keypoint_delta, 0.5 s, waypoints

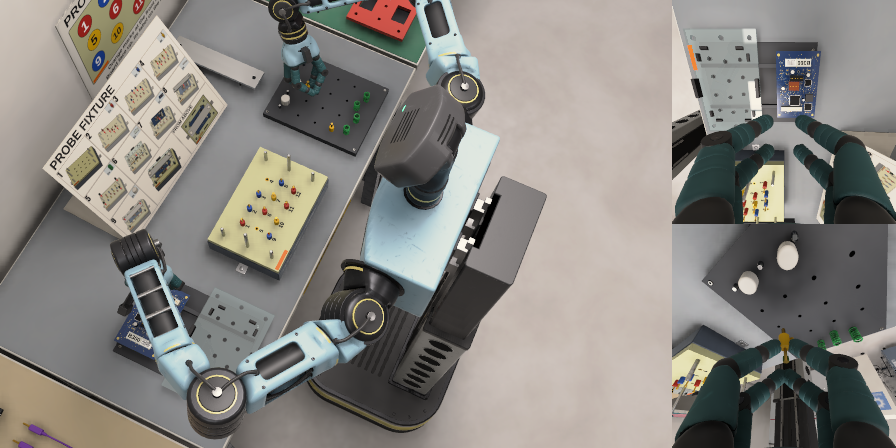R 0 1576 949, 25 87 -42, 86 0 51, 4, tips 19 -9 130, 19 11 131, -19 5 130, -19 -4 130. L -297 1493 432, 0 100 0, -90 0 43, 22, tips 19 19 131, 19 -19 131, -19 -19 131, -19 19 131. Base. Camera 1672, 4 93 36, 100 -4 0

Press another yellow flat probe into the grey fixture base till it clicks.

R435464324486500496481500486t500527483i500458466m500463468r500537467 L500500500495500501503500497t500500500i500500500m500500500r500500500 B500500500
